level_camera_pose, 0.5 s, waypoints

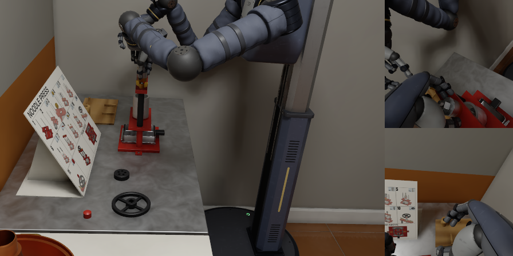R -195 411 1551, -12 90 -43, -95 3 32, 45, tips 15 16 125, 24 77 125, 6 77 125, -10 40 66, -22 39 59. L -130 471 1425, 0 100 0, -22 0 -98, 43, tips 15 -17 124, 24 -75 125, 6 -76 125, -10 -40 63, -22 -39 59. Base. Camera 738, 4 42 90, 100 -9 0
R451603638488590457405503532045t500500500i500500500m500500500r500500500l500500500 L467618606500600500478500402043t500500500i500500500m500500500r500500500l500500500 B500500500

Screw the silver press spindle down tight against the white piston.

R451603638488590457405503532046t500500499m499500500r500500499 L467617607500600500475500403030t500493500i500508500m500506500r500500503l500500501
